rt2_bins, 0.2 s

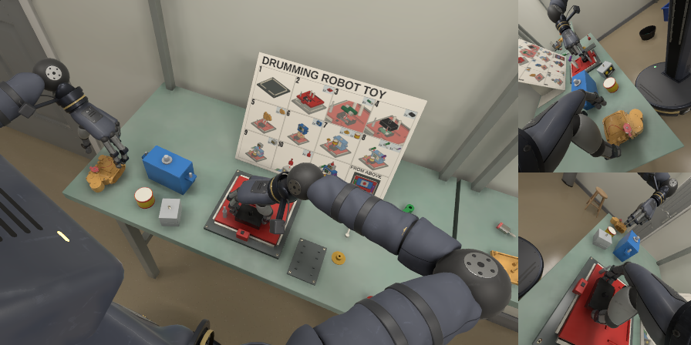R 448 -117 849, 4 0 -100, 12 99 1, 59, tips 15 12 125, 23 85 126, 7 85 125, -10 43 56, -22 41 51. L 489 292 873, -13 3 -99, 11 99 1, 83, tips 15 2 124, 23 -96 126, 7 -96 125, -10 -40 66, -21 -39 60. Base. Camera 36 -214 1591, 59 12 -80, 27 -96 5

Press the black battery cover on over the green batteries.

0 128 128 118 128 129 128 138 128 128 128 128 128 128 128 128 128 128 128 128 128 128 128 128 128 128 128 128 128 34 128 128 128 128 128 128 128 128 128 128 128 128 128 128 128 128 128 128
